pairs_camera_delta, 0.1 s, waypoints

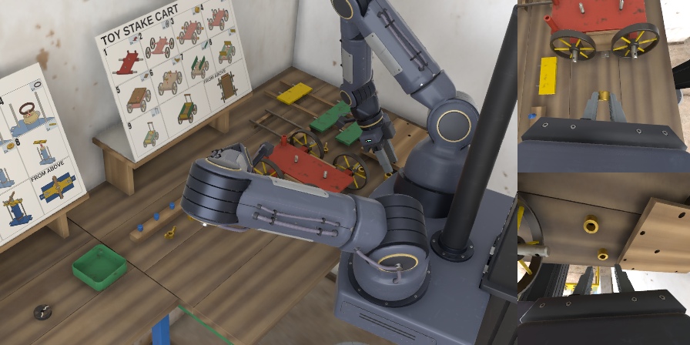R 344 -24 1808, 44 81 38, 41 -56 72, 39. L -4 74 1592, 23 42 88, 68 57 -45, 19. Base. Camera 1967, 6 -77 -64

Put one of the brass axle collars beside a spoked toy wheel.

R: position x=+1 y=+1 z=-1 rotation rx=-0.2 ry=+0.6 rz=-0.4 | L: position x=+33 y=+4 z=+3 rotation rx=+0.1 ry=+0.5 rz=-5.4 grip=-19 | base forward=+0 left=+0 turn_left=+0.0
